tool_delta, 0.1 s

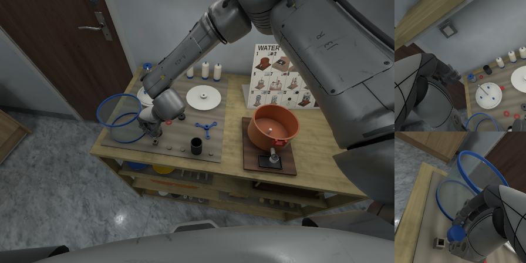R -178 568 383, 0 100 0, -86 0 51, 22, tips 15 31 134, 26 70 135, 6 69 135, -11 47 60. L -184 115 425, 0 100 0, 10 0 -100, 104, tips 9 10 133, 25 -112 135, 6 -113 135, -11 -113 131. Base. Head -6 55. Camera 669, 0 83 56, 100 0 0

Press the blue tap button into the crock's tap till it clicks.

R492474485500500518485t502524492i498487496m500489496r500499500 L501500500500500500500 E500500
